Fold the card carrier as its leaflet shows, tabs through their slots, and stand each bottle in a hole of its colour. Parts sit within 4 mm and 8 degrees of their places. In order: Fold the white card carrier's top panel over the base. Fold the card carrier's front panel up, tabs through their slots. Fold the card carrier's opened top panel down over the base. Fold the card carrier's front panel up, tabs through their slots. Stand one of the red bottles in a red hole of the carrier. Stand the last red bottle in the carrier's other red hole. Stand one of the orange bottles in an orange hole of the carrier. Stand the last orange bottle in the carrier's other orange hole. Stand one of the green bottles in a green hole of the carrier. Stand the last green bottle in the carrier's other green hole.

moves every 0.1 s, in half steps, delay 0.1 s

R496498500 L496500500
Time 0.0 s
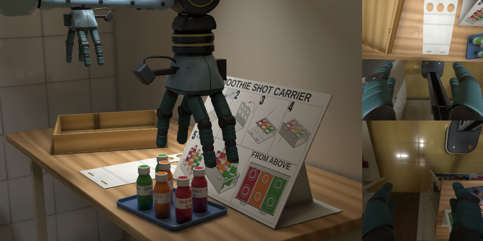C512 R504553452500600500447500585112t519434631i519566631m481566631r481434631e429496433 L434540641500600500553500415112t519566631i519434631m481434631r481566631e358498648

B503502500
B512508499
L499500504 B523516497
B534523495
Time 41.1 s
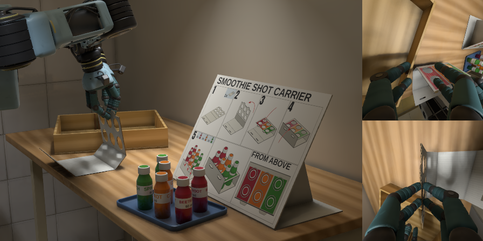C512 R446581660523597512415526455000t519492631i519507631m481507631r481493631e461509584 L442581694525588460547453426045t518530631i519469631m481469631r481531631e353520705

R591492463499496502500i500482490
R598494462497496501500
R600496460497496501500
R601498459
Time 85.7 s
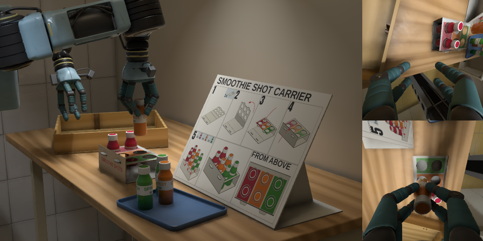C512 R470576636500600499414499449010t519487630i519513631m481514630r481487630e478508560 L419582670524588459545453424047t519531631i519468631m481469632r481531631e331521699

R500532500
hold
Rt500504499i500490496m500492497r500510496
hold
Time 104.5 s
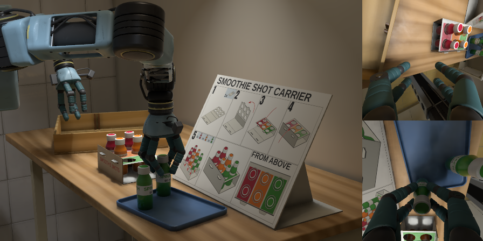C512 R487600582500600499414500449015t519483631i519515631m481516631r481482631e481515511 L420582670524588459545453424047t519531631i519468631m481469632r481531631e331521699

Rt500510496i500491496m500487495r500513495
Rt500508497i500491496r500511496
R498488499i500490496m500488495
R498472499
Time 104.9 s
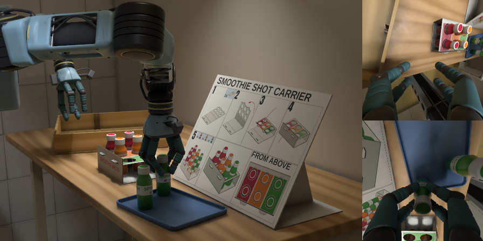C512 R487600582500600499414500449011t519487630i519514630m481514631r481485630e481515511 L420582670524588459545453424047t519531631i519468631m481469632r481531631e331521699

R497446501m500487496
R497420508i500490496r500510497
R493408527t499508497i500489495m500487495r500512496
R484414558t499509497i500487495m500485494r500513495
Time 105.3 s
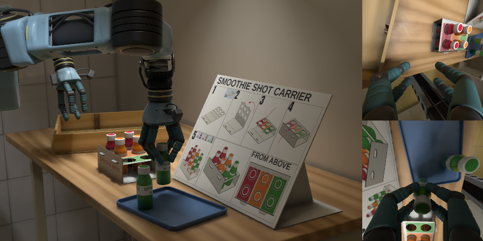C512 R487591582500600500414500449010t519487630i519514630m481513631r481485630e480513510 L420582670524588459545453424047t519531631i519468631m481469632r481531631e331521699

R476436587t499509496i500486494m500484493r500514494e517466580
R471464609e519474604
R467484620502502501500e515484615
R466494624e508494623
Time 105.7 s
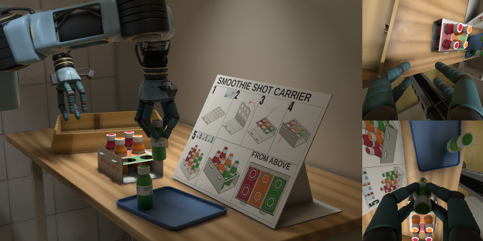C512 R484581597500600499414500449009t519487630i519513630m481513631r481486630e482508520 L420582670524588460545453424047t519531631i519468631m481469632r481531631e331521700

R465498619
R467500615
R473504598
R480512571
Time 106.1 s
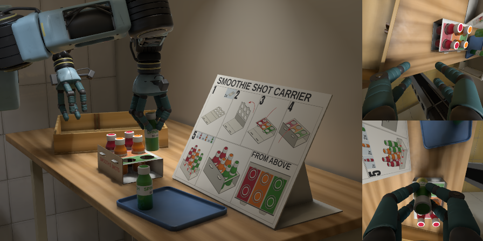C512 R478580617500600499413499450009t519487630i519513630m481513631r481486630e483507540 L420582670524588459545453424047t519531631i519468631m481469632r481531631e331521699

R488514542
R494510519
hold
hold
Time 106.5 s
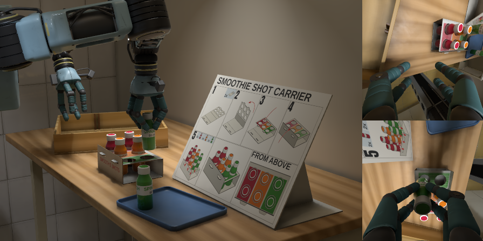C512 R476582625500600500413500450009t519487630i519513630m481513631r481486630e481509550 L420582670524588459545453424047t519531631i519468631m481469632r481531631e331521699

hold
hold
R496510494
R493522489501500503500
R493532489
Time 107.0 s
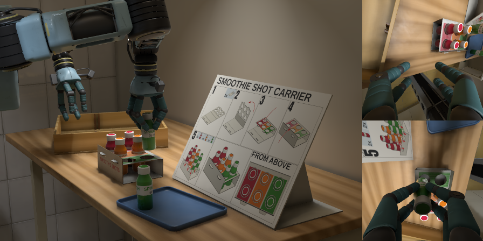C512 R476583625500600500413500450009t519487630i519513630m481513631r481486630e481509550 L420582670524588459545453424047t519531631i519468631m481469632r481531631e331521699

R494538492
R496544494
R497550497
R497554497
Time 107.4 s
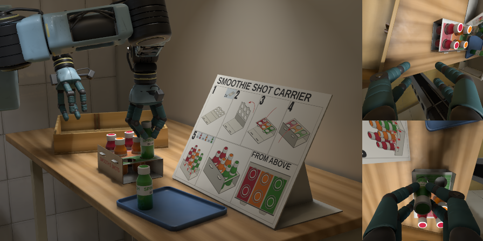C512 R475589624499600501413499450009t519487630i519513630m481513631r481486630e482512550 L420582670524588459545453424047t519531631i519468631m481469632r481531631e331521699

R498554495500500500500
R498546495
R499534496
R499520497
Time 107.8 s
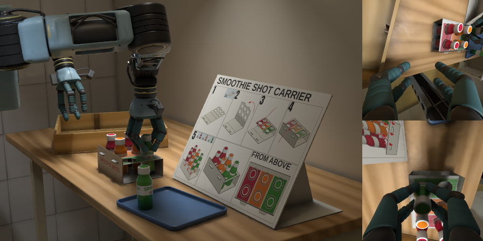C512 R475599623498600500413499450009t519487630i519513630m481513631r481486630e482517552 L420582670524588459545453424047t519531631i519468631m481469632r481531631e331521699

hold
hold
hold
Rt500504499i500493498m500492497r500507498
Rt500500501i500501500m500501500r500501500
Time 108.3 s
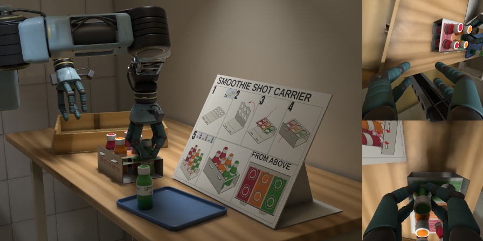C512 R475600624498600500413499450009t519487630i519513630m481513631r481486630e482518552 L420582670524588459545453424047t519531631i519468631m481469632r481531631e331521699

Rt500498500i500502500m500502500r500498500
Rt500496500i500504500m500504500r500496500
Ri500504500m500504500r500496500
Rt500497500i500503500
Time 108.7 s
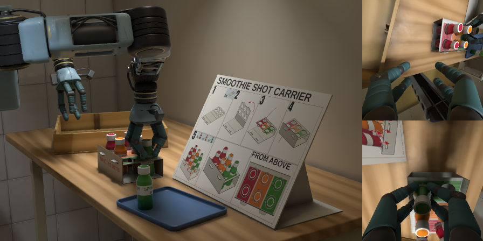C512 R475600624498600500413499450016t519484630i519516630m481516631r481483631e482518552 L420582670524588459545453424047t519531631i519468631m481469632r481531631e331521699

Ri500502500
Ri500500499r500500499
R499490497i500501500m500502500
R499472497t499498500r500499500
R499446497i500502501
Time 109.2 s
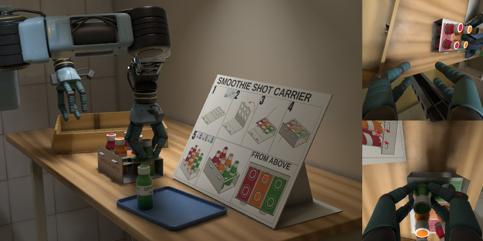C512 R475600624498600500413499450020t519482630i519518630m481519631r481481630e482518552 L420582670524588459545453424047t519531631i519468631m481469632r481531631e331521699

R499418496m500501500
R501408479t500499501r500499501e502448471
R502414452e505452449
R503438418e507460418
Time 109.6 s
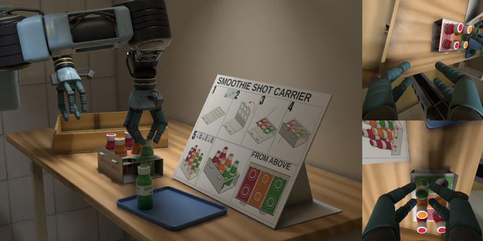C512 R475587622499600501413499450024t519480631i519520631m481520631r481480631e482510547 L420582670524588459545453424047t519531631i519468631m481469632r481531631e331521699

R503468391
R503490374498502499500
R503502368
R503506368
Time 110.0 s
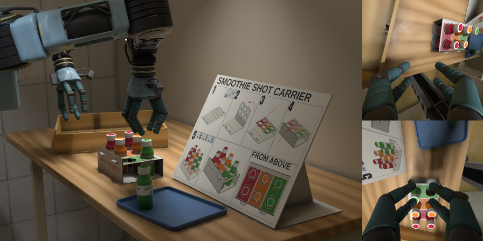C512 R476582608499600501413500450024t519480631i519520631m481520631r481479631e483507534 L420582670524588459545453424047t519531631i519468631m481469632r481531631e331521699

R503506368
R501506367497502501500
R501508367
R502508372498502499500
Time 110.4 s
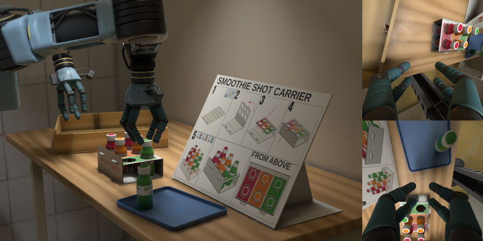C512 R477582584500600501413500451024t519480631i519520631m481520631r481479631e478509507 L420582670524588459545453424047t519531631i519468631m481469632r481531631e331521699

R502508376
R501506392
R500506413
R499504441
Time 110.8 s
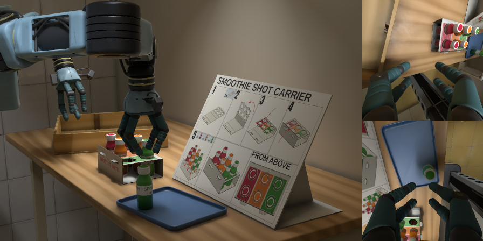C512 R477583565500600501412501452024t519480631i519520631m481520631r481480631e467515488 L420582670524588459545453424047t519531631i519468631m481469632r481531631e331521699

R498502468
hold
R498500495500502500500
hold
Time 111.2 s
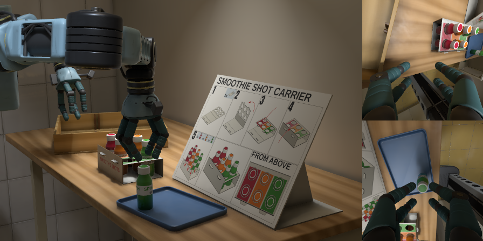C512 R477584559500600500412500452024t519480631i519520631m481520631r481479631e464517485 L420582670524588459545453424047t519531631i519468631m481469632r481531631e331521700

hold
hold
R498518499
R498540499498498499500
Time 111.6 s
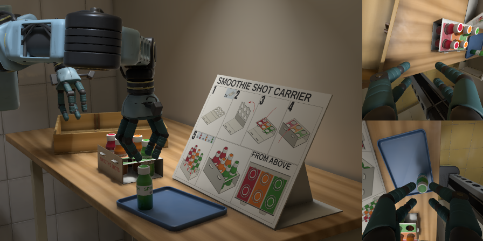C512 R477584559500600501412500452024t519480631i519520631m481520631r481479631e464517485 L420582670524588459545453424047t519531631i519468631m481469632r481531631e331521700

R498562499
R498572499
R498566499
R498554499
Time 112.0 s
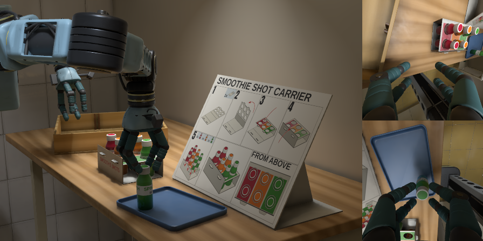C512 R477594559500600499412500452024t519480631i519520631m481520631r481479631e466519487 L420582670524588459545453424047t519531631i519468631m481469632r481531631e331521700

R498532499
hold
hold
hold
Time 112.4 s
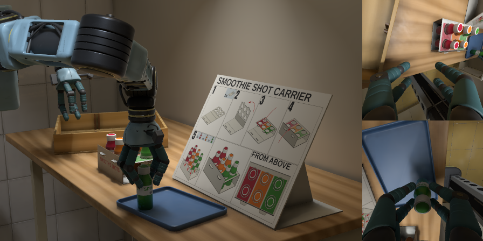C512 R477599560500600500412500452024t519480631i519520631m481520631r481479631e467519488 L420582670524588459545453424047t519531631i519468631m481469632r481531631e331521700

hold
Rt500506500i500496500m500494500r500505500
hold
Rt500506500i500495500m500494500r500505500
Ri500495501m500499500r500506500
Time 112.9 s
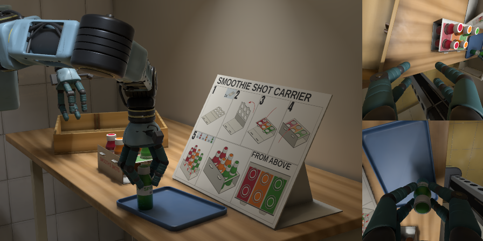C512 R477599560500600500412500452016t519484632i519517631m481517632r481483631e467520488 L420582670524588459545453424047t519531631i519468631m481469632r481531631e331521700

Rt500500499i500495500r500500499
Rt500504499i500497499m500494498r500504499
Rt500508497i500492496m500487495r500510496
Rt500512495i500486493m500482492r500517493
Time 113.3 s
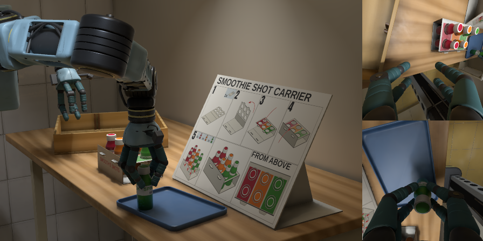C512 R477599560500600500412500452013t519486631i519515631m481516632r481484631e467520488 L420582670524588459545453424047t519531631i519468631m481469632r481531631e331521700

R498490499t500512495i500485493m500482493r500517493
R498470499t499510496
R497442503
R494414511
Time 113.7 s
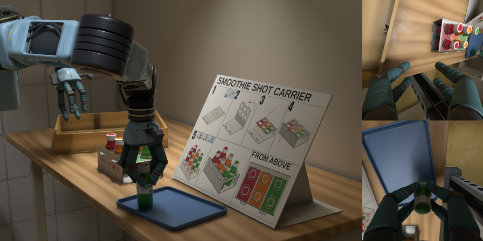C512 R477597560500600500412500452009t519488630i519513630m481514631r481486631e466519487 L420582670524588459545453424047t519531631i519468631m481469632r481531631e331521700

R490406535
R481418568
R474442599e565454594
R470470619e571456620
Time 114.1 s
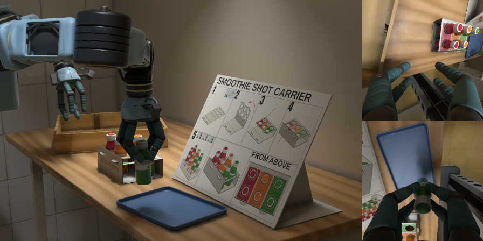C512 R476584564501600500412500452009t519488630i519513630m481514631r481486631e469516490 L420581670524588460545453424047t519531631i519468631m481469632r481531631e331521700

R467486628e565462637
R463496631e554470639
R463498631
R463500631
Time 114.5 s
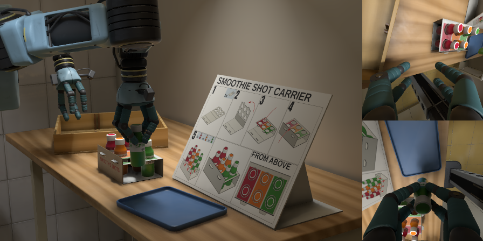C512 R472581585500600499412500452009t519488630i519513630m481514631r481486631e480509511 L420582670524588459545453424047t519531631i519468631m481469632r481531631e331521700

R465500627
R466500624
R469504608504502501500
R478512581
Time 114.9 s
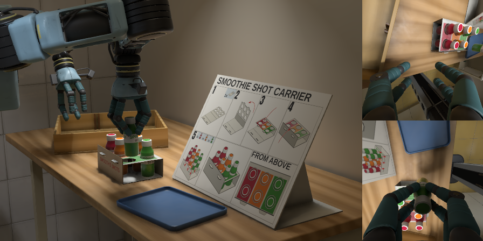C512 R466580606500600499412499452009t519488630i519513630m481514631r481486631e483508534 L420582670524588460545453424047t519531631i519468631m481469632r481531631e331521699

R485514550
hold
R498504506503500499500
hold
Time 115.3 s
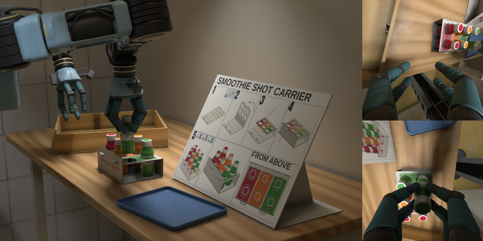C512 R463582617500600500412499452009t519488630i519513630m481514631r481486631e483509545 L420582670524588459545453424047t519531631i519468631m481469632r481531631e331521699

hold
hold
R501512498
R503524499499500502500
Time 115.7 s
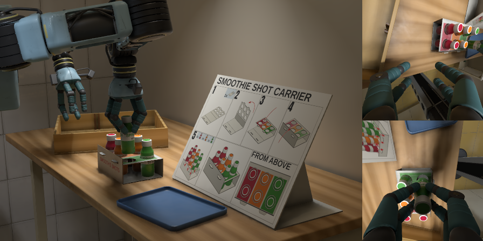C512 R463583618500600500412500452009t519488630i519513630m481514631r481486631e482509545 L420582670524588459545453424047t519531631i519468631m481469632r481531631e331521699

R503534497
R503536497
R501542496e500512506
R499550497
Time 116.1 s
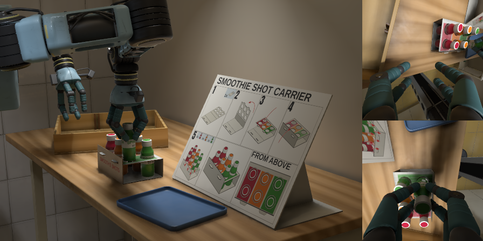C512 R464588618499600500412499452009t519488630i519513630m481514631r481486631e483512546 L420582670524588459545453424047t519531631i519468631m481469632r481531631e331521699

R497554497
R497554497
R499544497
R499534496
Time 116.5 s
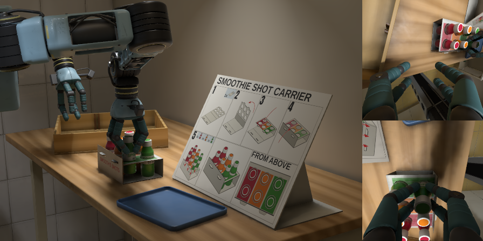C512 R463598618499600499412499452009t519488630i519513630m481514631r481486631e483516548 L420582670524588459545453424047t519531631i519468631m481469632r481531631e331521699

hold
hold
R499502497
hold
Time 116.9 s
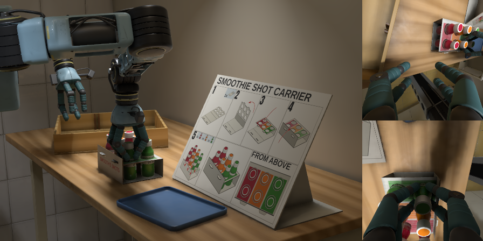C512 R463600617499600500412499452009t519488630i519513630m481514631r481486631e483517549 L420582670524588459545453424047t519531631i519468631m481469632r481531631e331521699

hold
R499500497
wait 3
Rt499507498i500488495m500486494r500513495
Rt500503499i500495498m500494498r500506498
Rt500499500i500501500m500501500r500499500
Rt500497500i500503500m500503500r500497500
Rt500496500i500504500m500504500r500495500
Rt499493500i500506500m500506500r500494500
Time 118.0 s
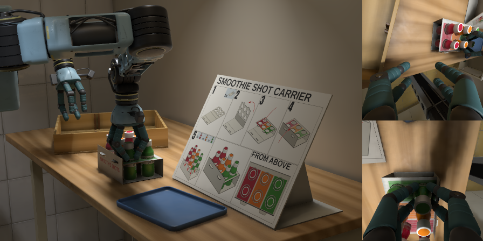C512 R463600618499600500412499452015t519485631i519516630m481517631r481483631e483517549 L420582670524588459545453424047t519531631i519468631m481469632r481531631e331521699

Rt499493500i500507501m500506500r500494500
Ri500503501m500503500r500498500
R499496497t500499500
R499482497m500502500
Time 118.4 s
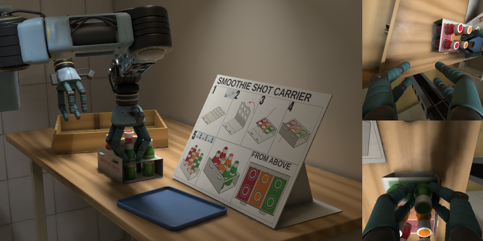C512 R464600618499600500412499452025t518479631i519520631m481520631r481479631e483517549 L420582670524588459545453424047t519531631i519468631m481469632r481531631e331521699

R499462497i500498499m500498499r500503499
R499430497t500504499i500492498m500492498r500508498
R498402493t500500501i500501500m500500501r500500501
R490390473t500499501m500502501r500498501
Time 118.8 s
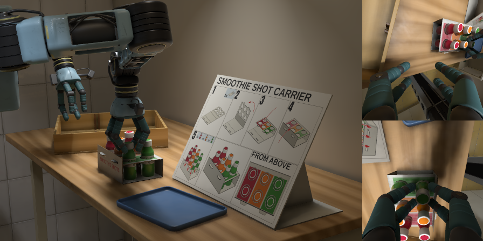C512 R463591618499600500412499452019t519481630i519516630m481516630r481483630e483513547 L420582670524588459545453424047t519531631i519468631m481469632r481531631e331521699

R479394444
R468414415
R462436396
R462456400
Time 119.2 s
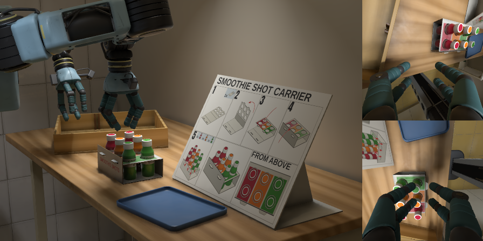C512 R460577609500600501412500452025t519479631i519520631m481520631r481480631e483507539 L420582670524588459545453424047t519531631i519468631m481469632r481531631e331521699

R469470418
R480484447
hold
R495498490
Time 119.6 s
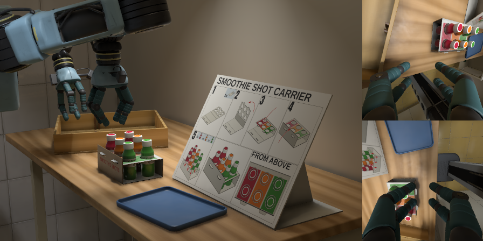C512 R456572596500600500412500452025t519479631i519521631m481520631r481480631e482504525 L420582670524588459545453424047t519531631i519468631m481469632r481531631e331521699

hold
hold
hold
hold
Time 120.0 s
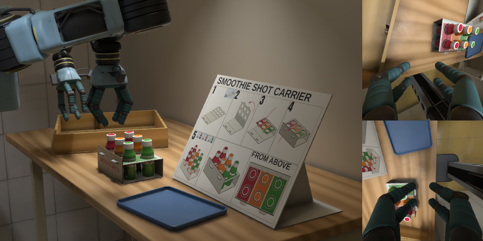C512 R455572596499600500412499452025t519479631i519521631m481520631r481480631e482504525 L420582670524588459545453424047t519531631i519468631m481469632r481531631e331521699

hold
R499500496
hold
hold
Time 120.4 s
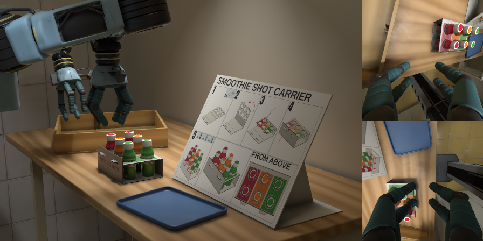C512 R455572596499600500412499452025t519479631i519521631m481520631r481480631e482504525 L420582670524588459545453424047t519531631i519468631m481469632r481531631e331521699

hold
hold
hold
hold
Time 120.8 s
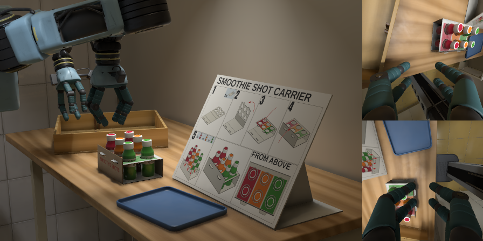C512 R455572596499600500412499452025t519479631i519521631m481520631r481480631e482504525 L420582670524588459545453424047t519531631i519468631m481469632r481531631e331521699

done
